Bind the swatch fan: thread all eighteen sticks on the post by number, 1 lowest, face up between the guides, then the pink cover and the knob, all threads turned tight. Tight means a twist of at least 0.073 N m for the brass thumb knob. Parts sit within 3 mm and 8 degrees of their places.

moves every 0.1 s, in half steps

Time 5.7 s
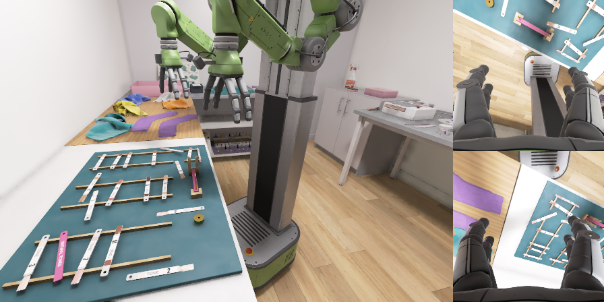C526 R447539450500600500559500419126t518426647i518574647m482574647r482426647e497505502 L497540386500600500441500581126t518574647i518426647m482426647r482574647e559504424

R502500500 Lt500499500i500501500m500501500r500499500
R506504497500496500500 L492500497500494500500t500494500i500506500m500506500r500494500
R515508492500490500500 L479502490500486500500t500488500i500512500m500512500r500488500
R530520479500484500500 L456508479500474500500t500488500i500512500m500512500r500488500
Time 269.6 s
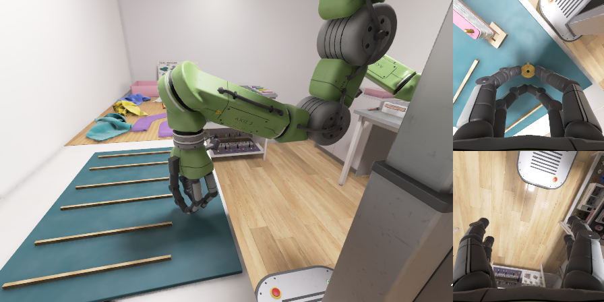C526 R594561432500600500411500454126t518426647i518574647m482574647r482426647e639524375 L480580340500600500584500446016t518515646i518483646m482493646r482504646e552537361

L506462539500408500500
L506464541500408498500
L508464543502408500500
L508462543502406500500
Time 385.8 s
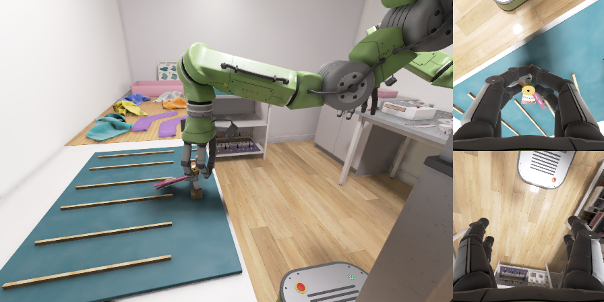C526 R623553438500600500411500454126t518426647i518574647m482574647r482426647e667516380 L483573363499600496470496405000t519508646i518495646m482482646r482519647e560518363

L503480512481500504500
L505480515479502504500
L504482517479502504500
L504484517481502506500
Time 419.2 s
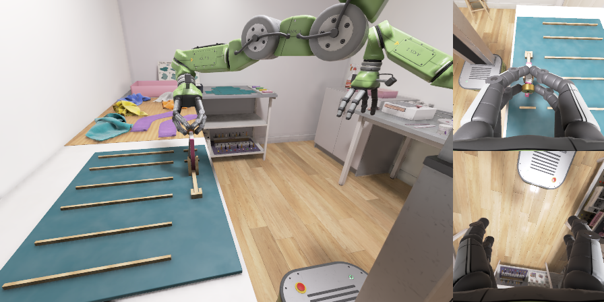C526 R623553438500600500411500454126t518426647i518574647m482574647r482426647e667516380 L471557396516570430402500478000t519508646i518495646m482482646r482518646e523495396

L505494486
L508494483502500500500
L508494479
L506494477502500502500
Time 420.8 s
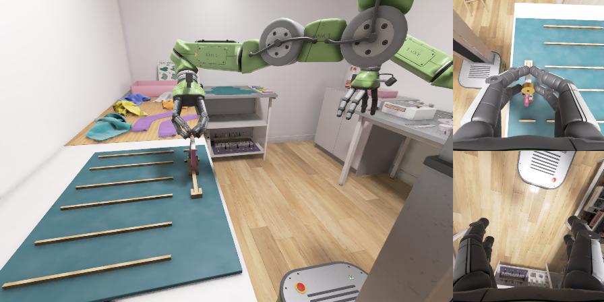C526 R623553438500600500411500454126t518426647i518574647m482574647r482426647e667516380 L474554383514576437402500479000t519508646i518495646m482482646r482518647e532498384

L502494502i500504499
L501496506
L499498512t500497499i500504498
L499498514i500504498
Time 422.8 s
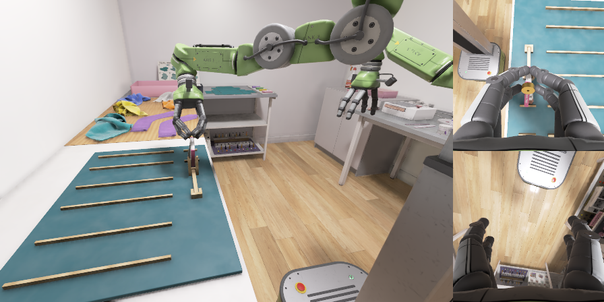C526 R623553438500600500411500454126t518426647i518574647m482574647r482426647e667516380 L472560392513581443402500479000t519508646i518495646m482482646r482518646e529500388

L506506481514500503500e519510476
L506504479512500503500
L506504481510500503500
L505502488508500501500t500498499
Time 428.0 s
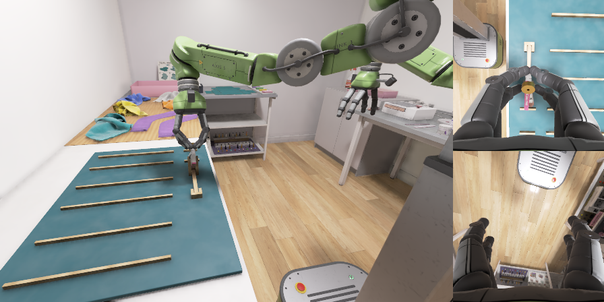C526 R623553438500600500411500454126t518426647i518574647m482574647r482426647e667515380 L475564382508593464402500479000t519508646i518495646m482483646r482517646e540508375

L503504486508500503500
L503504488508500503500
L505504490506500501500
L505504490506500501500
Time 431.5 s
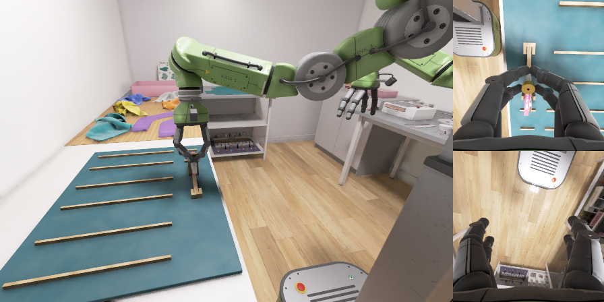C526 R623553438500600500411500454126t518426647i518574647m482574647r482426647e667515380 L476570375504599484402500479000t519508646i518495646m482483646r482517646e549514368

L503506488508500503500
L505506490510500503500
L505506490508500501500
L503506492508500501500
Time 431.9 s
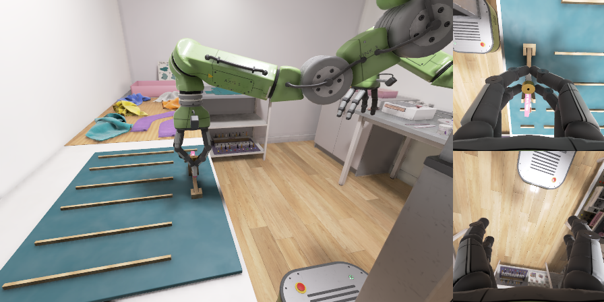C526 R623553438500600500411500454126t518426647i518574647m482574647r482426647e667515380 L477571373502600491402500479000t519508646i518495646m482483646r482517646e551516366

L503506492508500503500
L503506492508500503500
L503504492506500501500
L503504490504500500500
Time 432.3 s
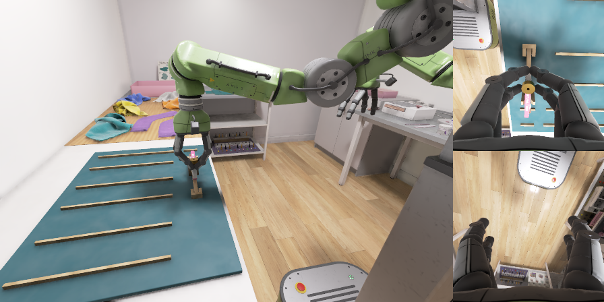C526 R623553438500600500411500454126t518426647i518574647m482574647r482426647e667515380 L477573372501600496402500479000t519508646i518495646m482483646r482517646e552517365

L505504488504500500500t500497499i500504498
L505504486504500500500
L506502483504500502500
L506500479
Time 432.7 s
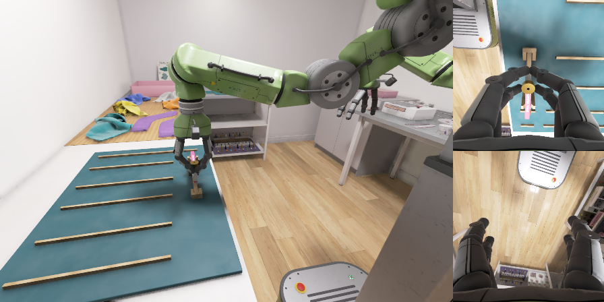C526 R623553438500600500411500454126t518426647i518574647m482574647r482426647e667515380 L478574369500600499402500479000t519508646i518495646m482483646r482517646e554518364

L506500477502500500500t500498499
L506500479
L506500481
L504498482
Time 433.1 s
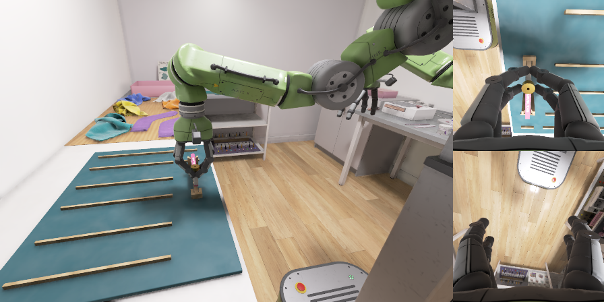C526 R623553438500600500411500454126t518426647i518574647m482574647r482426647e667515380 L479574364500600500402500479000t519508646i518495646m482483646r482517646e555518363

L504498482
L506498483
L506498485
L503500488
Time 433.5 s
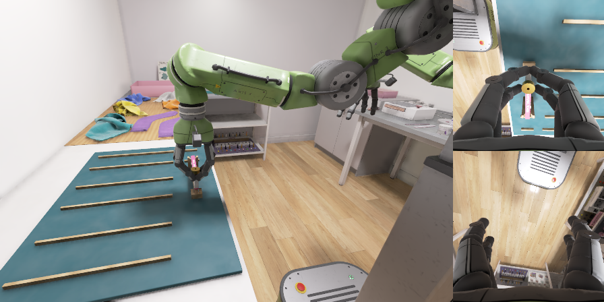C526 R623553438500600500411500454126t518426647i518574647m482574647r482426647e667515380 L479574361500600500402500479000t519508646i518495646m482483646r482517646e556518363

L503500492i500503499
L502502496
L502502498
L502502498
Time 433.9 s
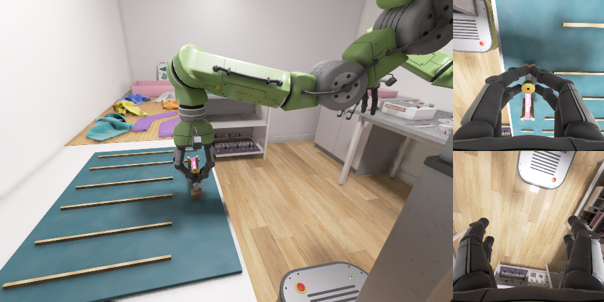C526 R623553438500600500411500454126t518426647i518574647m482574647r482426647e667515380 L479575360500600500402500479000t519508646i518495646m482483646r482517646e556518363

hold
hold
hold
hold
hold
hold
Li500504498
hold
hold
hold
Li500504499
hold
hold
hold
hold
hold
Li500503498
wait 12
Li500504499
hold
hold
Lt500497499
hold
hold
Lt500498499
hold
hold
hold
L500500498
hold
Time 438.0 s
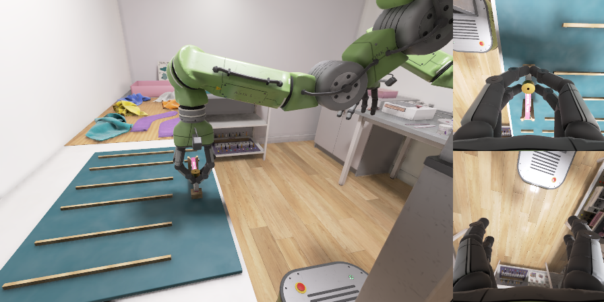C526 R623553438500600500411500454126t518426647i518574647m482574647r482426647e667515380 L479575360500600500402500479000t519508646i518495646m482483646r482517646e556518363

hold
L502500500
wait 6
L502500498
hold
hold
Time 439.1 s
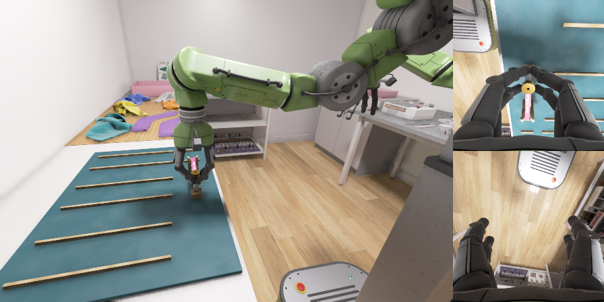C526 R623553438500600500411500454126t518426647i518574647m482574647r482426647e667515380 L479576360500600500402500479000t519508646i518495646m482483646r482517646e556518363

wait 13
Li500503498
Lt500501499i500499499m500502499r500499499
L500500500t500509500i500489500m500497500r500503500
Lt500515501i500482501m500493501r500506501
Lt500514501i500482501m500493501r500507501
hold
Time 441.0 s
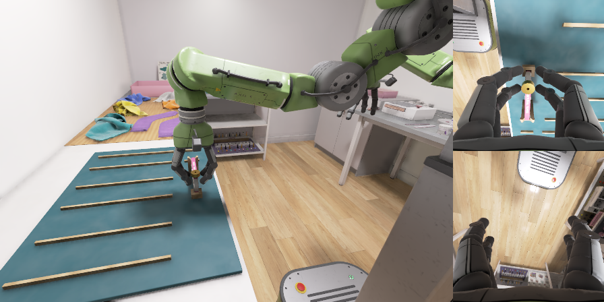C526 R623553438500600500411500454126t518426647i518574647m482574647r482426647e667515380 L479576360500600500402500479024t519521647i518481646m482478646r482522647e556518363

Lr500503500
hold
hold
hold
L502492498
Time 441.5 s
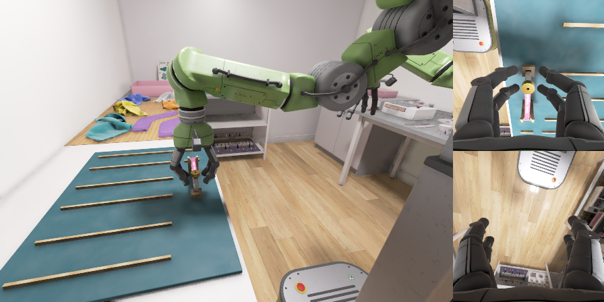C526 R623553438500600500411500454126t518426647i518574647m482574647r482426647e667515380 L479576360500600500402500479032t519524646i518475647m482476647r482525647e556518363

L502486498
L502482500
L502482500
L502482500
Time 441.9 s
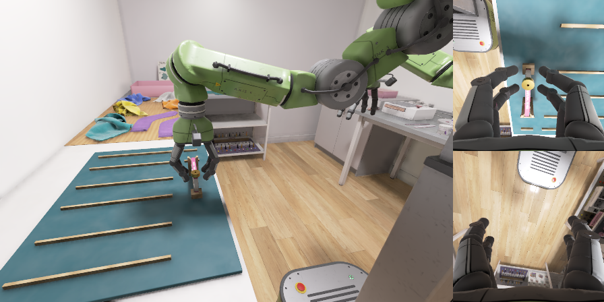C526 R623553438500600500411500454126t518426647i518574647m482574647r482426647e667515380 L479573360500600500402500479032t519524646i518475647m482476647r482525647e556517363

L502484498500496500500
L502490498500478500500
L502496498500454500500
L500498498500428500500
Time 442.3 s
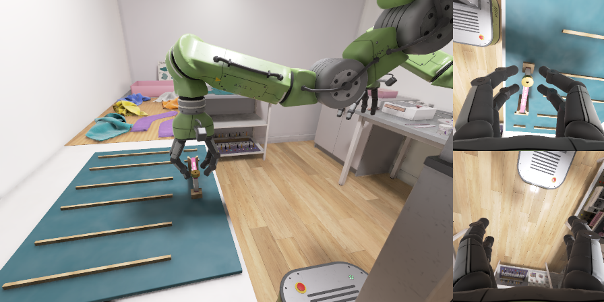C526 R623553438500600500411500454126t518426647i518574647m482574647r482426647e667515380 L479571360500600500407500462032t519524646i518475647m482476647r482525647e556517363

L502500498500406500500
L502500498500398500500
L502498498500398500500e500508500
L502498498500396500500
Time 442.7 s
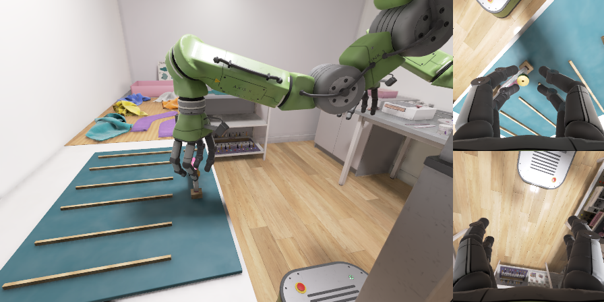C526 R623553438500600500411500454126t518426647i518574647m482574647r482426647e667515380 L479571359500600500457500410033t519524646i518475647m482476647r482525647e555520363

L502498498500396500500
L502500498500396500500
L502500498500396502500
L502498498500396502500
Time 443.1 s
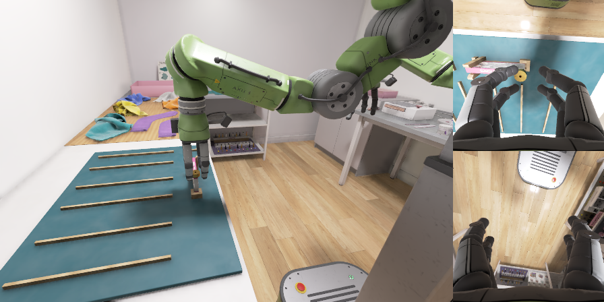C526 R623553438500600500411500454126t518426647i518574647m482574647r482426647e667515380 L480571359500600500534500406033t519524646i518475647m482476647r482525647e555523363

L502498498500396500500
L502498498502396500500
L502498498502396500500
L502500498500396500500
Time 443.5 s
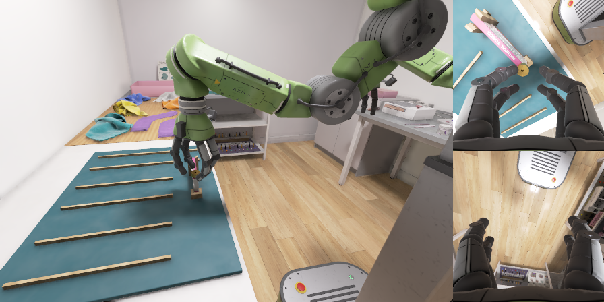C526 R623553438500600500411500454126t518426647i518574647m482574647r482426647e667515380 L480571359500600500590500457033t519524646i518475647m482476647r482525647e554526363

L500500498500400500500
L502498498500418500500
L502498498500442500500
L502502498500470500500
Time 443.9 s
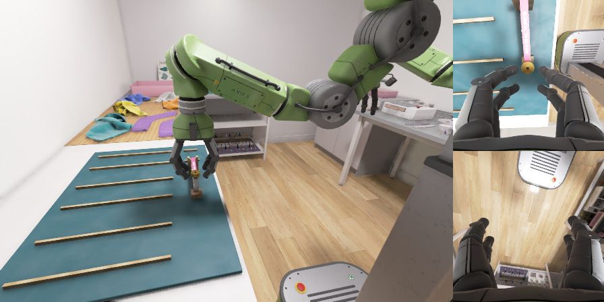C526 R623553438500600500411500454126t518426647i518574647m482574647r482426647e667515380 L480571359500600500599500517033t519524646i518475647m482476647r482525647e554528362

L502506498500490500500
L502508500
L502508500
L502508498
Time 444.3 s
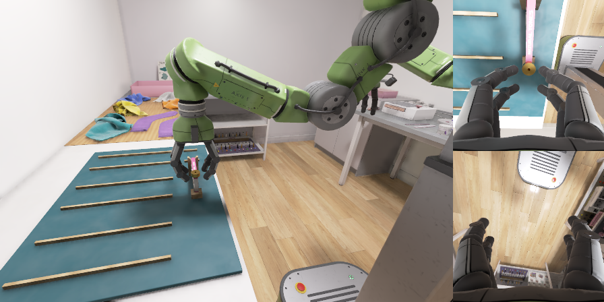C526 R623553438500600500411500454126t518426647i518574647m482574647r482426647e667515380 L480572359500600500598500522033t519524646i518475647m482476647r482525647e554529363

L502504498
hold
L502500500
hold
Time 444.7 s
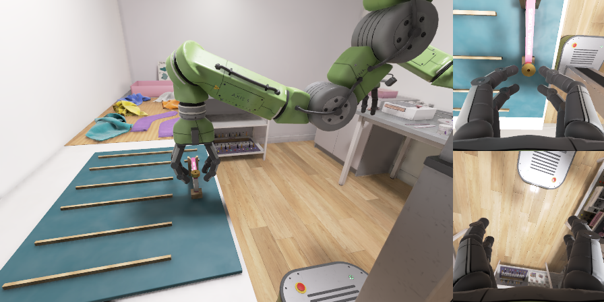C526 R623553438500600500411500454126t518426647i518574647m482574647r482426647e667515380 L480573359500600500598500522033t519524646i518475647m482476647r482525647e554529362

hold
L502500500
L502504500
L500504498
L500504498
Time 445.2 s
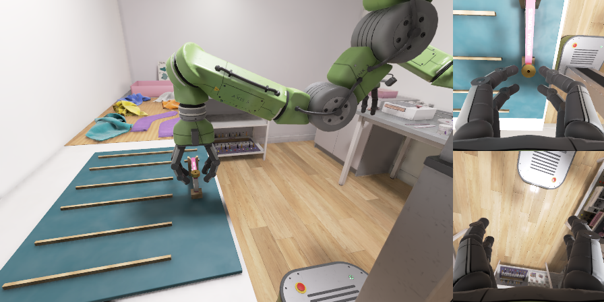C526 R623553438500600500411500454126t518426647i518574647m482574647r482426647e667515380 L480574359500600500598500521033t519524646i518475647m482476647r482525647e554529362

hold
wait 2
Lt500499499i500502499m500502499r500497499
Lt500494498i500510497m500510497r500490497
Lt500499500i500502500m500503500r500497500
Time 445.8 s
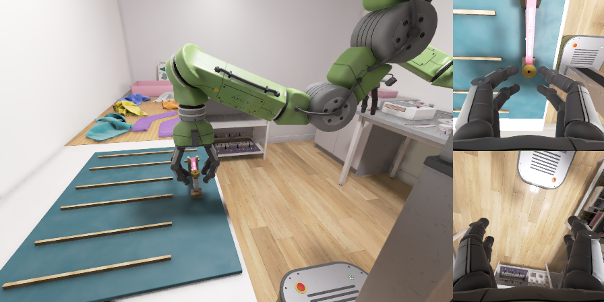C526 R623553438500600500411500454126t518426647i518574647m482574647r482426647e667515380 L480575359500600500598500521029t519522646i518478646m482478646r482522646e554530362

Lt500494499i500509498m500509498r500491498
Lt500502502i500497502m500496502r500503502
Lt500501501r500503501
hold
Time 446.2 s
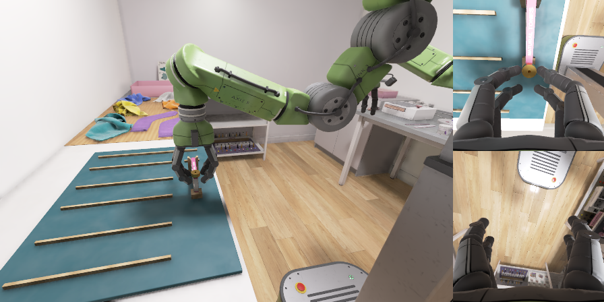C526 R623553438500600500411500454126t518426647i518574647m482574647r482426647e667515380 L480575359500600500598500521025t519521647i518480646m482480646r482519646e554530362

hold
Lt500495500i500505500m500505500r500495500
Lr500495500
Lt500495500m500506500r500495500
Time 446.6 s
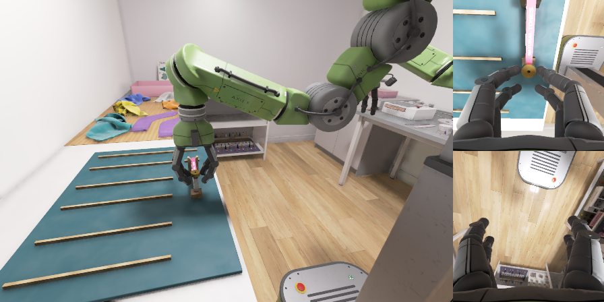C526 R623553438500600500411500454126t518426647i518574647m482574647r482426647e667515380 L480575359500600500598500521022t519519647i518481647m482481647r482518647e554530362

Lt499500500i500501500m500506500r500495500
Lm500506500r500495500
Lm500506500r500495500
Lm500506500r500495500
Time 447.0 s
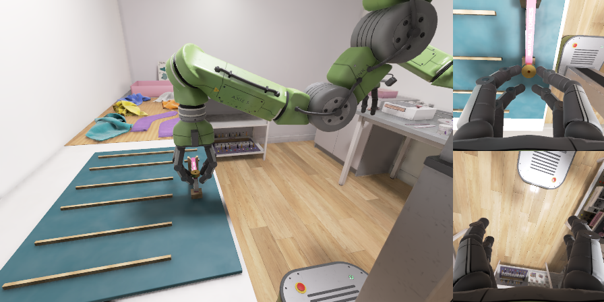C526 R623553438500600500411500454126t518426647i518574647m482574647r482426647e667515380 L480575359500600500598500521022t518519647i518481647m482488647r482513647e554530362

Lt501499500m500506500r500495500
Lm500506500r500495500
Lm500505500r500495500
Lt500497499i500503499m500502499r500498499
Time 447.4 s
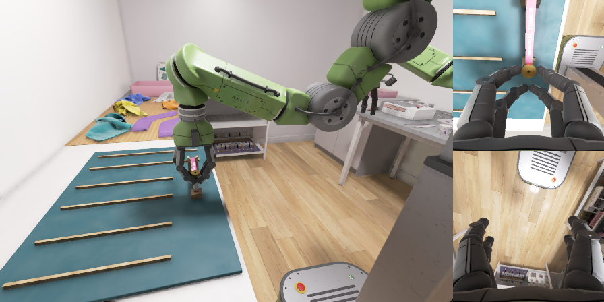C526 R623553438500600500411500454126t518426647i518574647m482574647r482426647e667515380 L480575359500600500598500521022t519519647i518481647m482494647r482508647e554530362

Lt500490496i500514495m500512494r500489494
Lt500484493i500523490m500520488r500481489
Lt500488495i500518493m500516491r500485492
Lt500488496i500518493r500485493
